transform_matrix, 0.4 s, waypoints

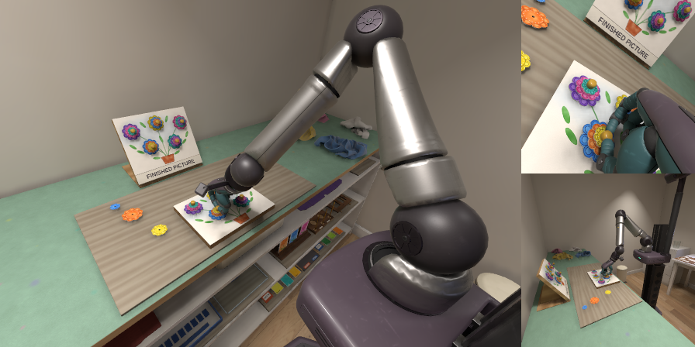R 496 168 46, 1 0 -100, 99 10 1, 2, tips 17 34 106, 18 57 108, 7 45 62, -10 43 56, -22 41 51. Base. Camera -3 366 542, 69 -47 -56, -51 -86 9
matrix: -0.103 0.995 0.007 0.496 0.995 0.103 -0.003 0.168 -0.003 0.007 -1.000 0.046; gripper: 0.002; thumb: 0.017 0.034 0.106; index: 0.018 0.057 0.108; middle: 0.007 0.045 0.062; ring: -0.010 0.043 0.056; little: -0.022 0.041 0.051
base: 0.000 0.000 0.000

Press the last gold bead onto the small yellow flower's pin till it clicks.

matrix: -0.102 0.995 0.002 0.493 0.995 0.102 -0.004 0.168 -0.005 0.002 -1.000 0.038; gripper: 0.000; thumb: 0.021 0.056 0.092; index: 0.023 0.036 0.092; middle: 0.007 0.045 0.063; ring: -0.010 0.043 0.057; little: -0.021 0.041 0.052
base: 0.000 0.001 0.000
